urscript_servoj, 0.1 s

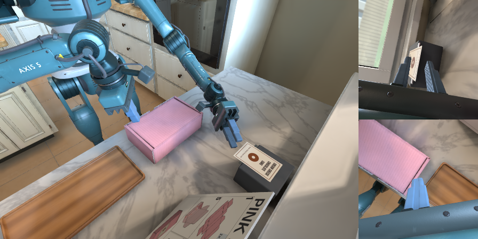R joints 63 31 -62 95 70 -91 11, 498 -96 187, 9 21 -97, 72 -69 -8, 0. L joints 41 14 -42 45 -39 17 -13, 706 112 83, 82 -54 -19, -21 2 -98, 28. Torso joints 464. Base. Camera 822 -264 511, -50 52 -69, 72 70 1
servoj([1.1056, 0.5366, -1.0886, 1.6603, 1.2277, -1.5935, 0.1910]) # right
rq_move(255) # right
servoj([0.7085, 0.2530, -0.7281, 0.7829, -0.6789, 0.2898, -0.2202]) # left
rq_move(189) # left
set_torso([0.464])
set_base([0.000, 0.000, 0.0000])

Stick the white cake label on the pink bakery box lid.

servoj([0.7716, 0.1649, -0.6544, 0.5920, -0.6724, 0.3686, -0.3147]) # left
set_base([0.000, 0.000, 0.0001])
